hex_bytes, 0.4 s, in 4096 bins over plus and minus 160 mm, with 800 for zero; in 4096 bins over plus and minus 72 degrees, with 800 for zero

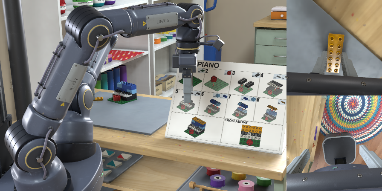R 119 385 1331, 0 100 0, -13 0 -99, 110. L -253 615 2115, 0 100 0, -11 0 99, 31. Base. Camera 642, -1 28 96, 100 3 0

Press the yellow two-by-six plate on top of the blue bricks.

800800800800800800000800800800800800800FEE800800800
